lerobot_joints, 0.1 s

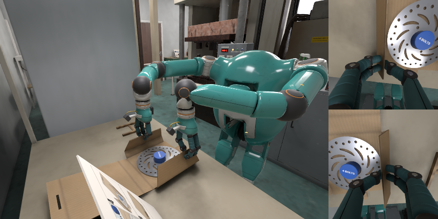R joints 93 49 -74 73 -91 90 -40, 577 -200 73, 0 -6 -100, -11 -99 6, 0, tips 0 -3 143, 12 12 145, -12 12 145. L joints 91 22 -57 67 -107 101 -37, 539 3 75, 1 4 -100, -12 -99 -4, 0, tips 0 4 144, 12 -11 145, -12 -11 145. Torso joints 466. Base. Camera 932 314 447, -63 -68 -37, -72 69 -3
{"right_j1.pos": 93.2, "right_j2.pos": 48.8, "right_j3.pos": -73.6, "right_j4.pos": 72.6, "right_j5.pos": -91.1, "right_j6.pos": 89.9, "right_j7.pos": -40.4, "right_grip.pos": 0, "right_thumb_x.pos": 0.0, "right_thumb_y.pos": -3.4, "right_thumb_z.pos": 143.0, "right_index_x.pos": 11.5, "right_index_y.pos": 12.0, "right_index_z.pos": 144.6, "right_middle_x.pos": -11.5, "right_middle_y.pos": 12.3, "right_middle_z.pos": 145.1, "left_j1.pos": 90.9, "left_j2.pos": 22.4, "left_j3.pos": -57.0, "left_j4.pos": 67.1, "left_j5.pos": -106.8, "left_j6.pos": 101.1, "left_j7.pos": -37.2, "left_grip.pos": 0, "left_thumb_x.pos": 0.0, "left_thumb_y.pos": 4.0, "left_thumb_z.pos": 143.5, "left_index_x.pos": 11.5, "left_index_y.pos": -11.5, "left_index_z.pos": 145.0, "left_middle_x.pos": -11.5, "left_middle_y.pos": -11.0, "left_middle_z.pos": 144.8, "t1.pos": 466.3, "forward.pos": 0.0, "left.pos": 0.0, "turn_left.pos": 0.0}

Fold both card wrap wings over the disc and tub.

{"right_j1.pos": 94.3, "right_j2.pos": 46.2, "right_j3.pos": -74.1, "right_j4.pos": 71.0, "right_j5.pos": -91.5, "right_j6.pos": 90.6, "right_j7.pos": -39.2, "right_grip.pos": 0, "right_thumb_x.pos": 0.0, "right_thumb_y.pos": 15.6, "right_thumb_z.pos": 130.7, "right_index_x.pos": 11.5, "right_index_y.pos": -2.9, "right_index_z.pos": 138.3, "right_middle_x.pos": -11.5, "right_middle_y.pos": -4.3, "right_middle_z.pos": 137.9, "left_j1.pos": 92.9, "left_j2.pos": 19.0, "left_j3.pos": -58.1, "left_j4.pos": 64.0, "left_j5.pos": -107.2, "left_j6.pos": 101.4, "left_j7.pos": -36.8, "left_grip.pos": 0, "left_thumb_x.pos": 0.0, "left_thumb_y.pos": -15.9, "left_thumb_z.pos": 130.9, "left_index_x.pos": 11.5, "left_index_y.pos": 4.8, "left_index_z.pos": 137.8, "left_middle_x.pos": -11.5, "left_middle_y.pos": 5.6, "left_middle_z.pos": 137.3, "t1.pos": 466.6, "forward.pos": 0.0, "left.pos": 0.0, "turn_left.pos": 0.0}
